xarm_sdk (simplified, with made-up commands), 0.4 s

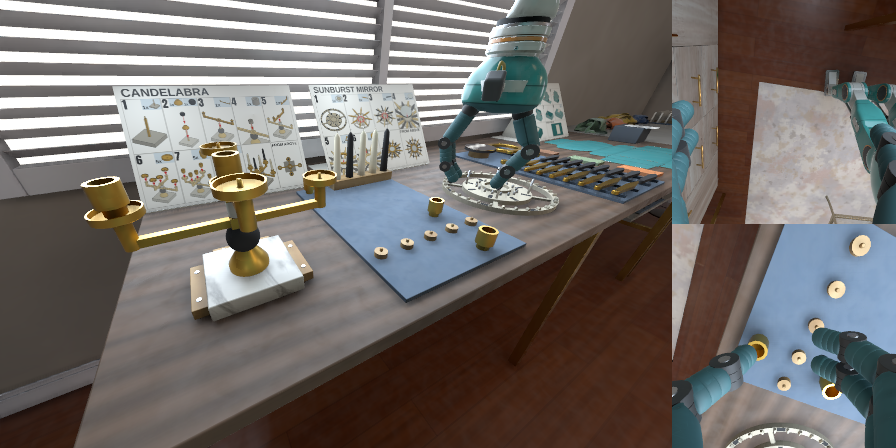R 363 -427 154, 0 2 -100, 93 37 1, 41, tips 0 -29 146, 12 29 147, -12 28 147. L 221 468 396, 0 0 -100, 0 -100 0, 126, tips 0 75 145, 12 -74 147, -12 -74 147. Base. Head -34 30. Camera 182 -50 276, 72 -48 -50, -56 -83 0
right.set_servo_cartesian([363.4, -426.9, 154.1, 179.6, -0.9, 111.4])
right.set_gripper_position(275)
right.move_thumb(0.0, -29.3, 145.9)
right.move_index(11.5, 28.8, 146.8)
right.move_middle(-11.5, 28.2, 146.6)
left.set_servo_cartesian([220.6, 468.2, 396.3, 180.0, -0.1, 0.1])
left.set_gripper_position(850)
left.move_thumb(0.0, 75.1, 145.4)
left.move_index(11.5, -74.1, 146.5)
left.move_middle(-11.5, -74.1, 146.5)
base.move(0.0, 0.0, 0.0)
head.move(-33.9, 30.0)

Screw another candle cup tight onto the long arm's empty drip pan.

right.set_servo_cartesian([344.0, -481.0, 88.2, 179.8, -0.6, 127.7])
right.set_gripper_position(279)
right.move_index(11.5, 29.4, 146.8)
right.move_middle(-11.5, 27.4, 146.6)
left.set_servo_cartesian([220.8, 468.2, 396.3, 180.0, -0.1, 0.1])
base.move(0.0, -0.2, 0.0)
